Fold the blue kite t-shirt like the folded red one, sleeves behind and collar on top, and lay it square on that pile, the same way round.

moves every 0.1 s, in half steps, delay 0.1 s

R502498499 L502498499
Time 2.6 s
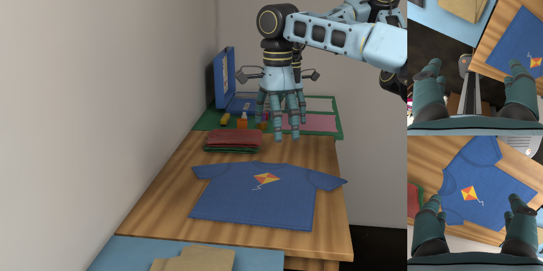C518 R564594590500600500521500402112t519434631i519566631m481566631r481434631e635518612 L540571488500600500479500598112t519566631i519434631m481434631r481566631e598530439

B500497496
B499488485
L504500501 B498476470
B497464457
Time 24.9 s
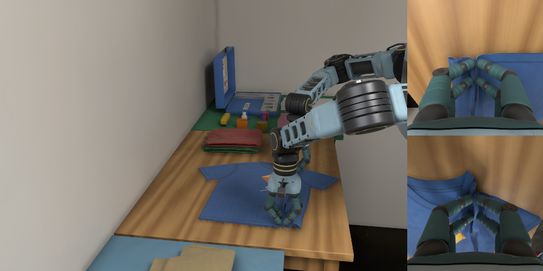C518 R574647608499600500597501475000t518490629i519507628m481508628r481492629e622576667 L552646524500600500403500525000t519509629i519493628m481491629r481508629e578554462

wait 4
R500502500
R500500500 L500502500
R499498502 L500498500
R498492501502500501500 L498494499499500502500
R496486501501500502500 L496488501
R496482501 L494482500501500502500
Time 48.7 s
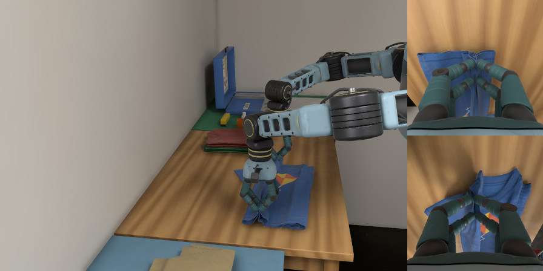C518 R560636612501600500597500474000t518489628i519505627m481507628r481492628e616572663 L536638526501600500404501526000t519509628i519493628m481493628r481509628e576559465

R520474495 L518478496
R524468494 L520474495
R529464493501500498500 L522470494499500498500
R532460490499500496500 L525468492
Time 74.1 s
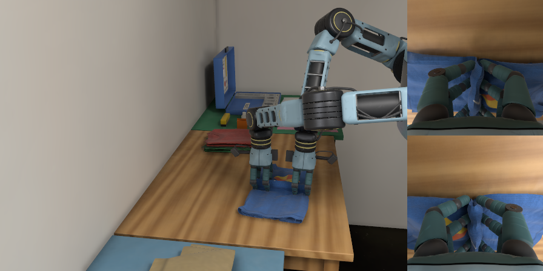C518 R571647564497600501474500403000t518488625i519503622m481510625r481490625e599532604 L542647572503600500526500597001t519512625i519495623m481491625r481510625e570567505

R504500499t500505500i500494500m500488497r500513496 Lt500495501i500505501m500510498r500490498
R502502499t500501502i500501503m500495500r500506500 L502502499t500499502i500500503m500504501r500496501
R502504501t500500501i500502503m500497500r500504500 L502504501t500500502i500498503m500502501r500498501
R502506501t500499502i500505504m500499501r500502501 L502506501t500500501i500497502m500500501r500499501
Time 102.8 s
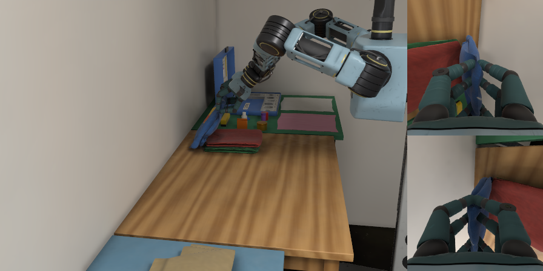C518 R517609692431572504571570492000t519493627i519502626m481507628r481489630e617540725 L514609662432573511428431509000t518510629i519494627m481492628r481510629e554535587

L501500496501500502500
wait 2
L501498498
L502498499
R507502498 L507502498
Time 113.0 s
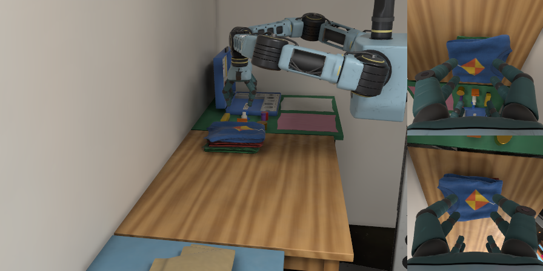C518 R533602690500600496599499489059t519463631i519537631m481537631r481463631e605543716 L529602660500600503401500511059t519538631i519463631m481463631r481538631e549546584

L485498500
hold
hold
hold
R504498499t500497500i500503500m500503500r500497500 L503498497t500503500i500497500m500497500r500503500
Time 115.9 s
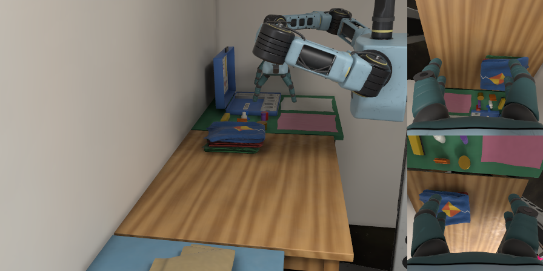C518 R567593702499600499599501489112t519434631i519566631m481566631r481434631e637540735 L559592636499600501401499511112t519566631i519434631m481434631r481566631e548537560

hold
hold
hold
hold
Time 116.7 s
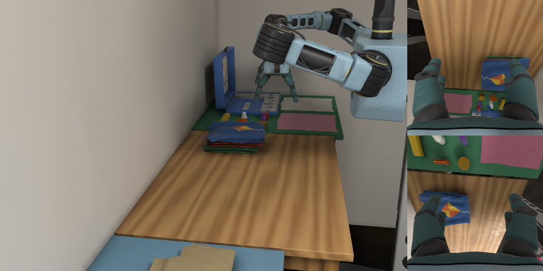C518 R567592702499600500599501489112t519434631i519566631m481566631r481434631e637540735 L560592635500600500401500511112t519566631i519434631m481434631r481566631e548536559

hold
hold
hold
hold
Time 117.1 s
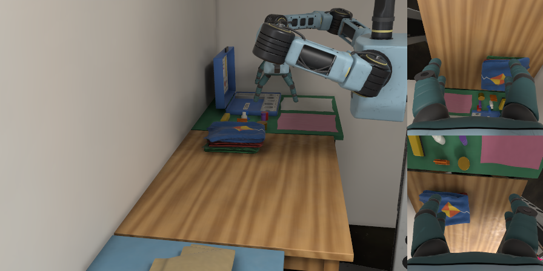C518 R567592702499600500599501489112t519434631i519566631m481566631r481434631e637540735 L560592635500600500401500511112t519566631i519434631m481434631r481566631e548536559

done
